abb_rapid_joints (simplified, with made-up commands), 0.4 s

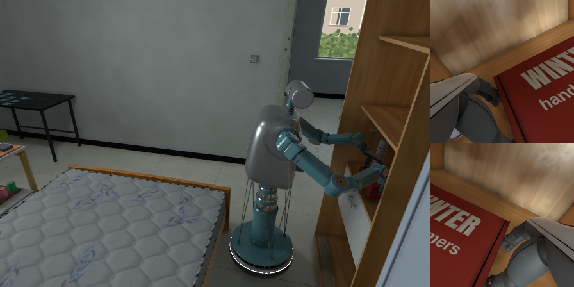R joints 66 31 -59 80 47 -58 51, 645 -134 217, 1 34 -94, 100 -2 0, 59, tips 14 15 126, 18 88 126, 4 89 126. L joints 54 19 -40 84 29 -72 48, 636 116 214, 3 -30 -95, -100 -10 0, 76, tips 11 -2 125, 19 -93 126, 4 -92 125. Torso joints 284. Base. Camera -20 -1565 1118, -19 88 -44, 98 22 1
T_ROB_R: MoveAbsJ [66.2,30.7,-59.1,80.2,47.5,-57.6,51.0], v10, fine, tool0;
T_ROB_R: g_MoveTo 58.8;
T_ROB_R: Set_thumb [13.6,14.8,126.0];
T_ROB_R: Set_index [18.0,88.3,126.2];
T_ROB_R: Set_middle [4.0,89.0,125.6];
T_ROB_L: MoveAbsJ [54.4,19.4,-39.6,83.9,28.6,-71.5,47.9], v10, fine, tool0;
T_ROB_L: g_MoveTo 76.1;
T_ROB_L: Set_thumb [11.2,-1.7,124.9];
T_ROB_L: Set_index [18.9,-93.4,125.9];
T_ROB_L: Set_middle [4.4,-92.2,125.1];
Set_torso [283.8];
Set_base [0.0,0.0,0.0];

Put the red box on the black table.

T_ROB_R: MoveAbsJ [66.9,30.4,-58.8,80.8,48.4,-58.2,50.7], v30, fine, tool0;
T_ROB_R: g_MoveTo 73.8;
T_ROB_R: Set_thumb [15.0,3.5,125.6];
T_ROB_R: Set_index [21.0,92.6,126.3];
T_ROB_R: Set_middle [3.9,94.2,125.6];
T_ROB_L: MoveAbsJ [55.2,19.1,-39.4,84.4,29.2,-72.5,47.9], v30, fine, tool0;
T_ROB_L: g_MoveTo 70.8;
T_ROB_L: Set_thumb [15.5,-5.2,125.2];
T_ROB_L: Set_index [21.2,-91.3,126.1];
T_ROB_L: Set_middle [4.4,-93.5,125.1];
Set_base [0.1,0.0,0.0];
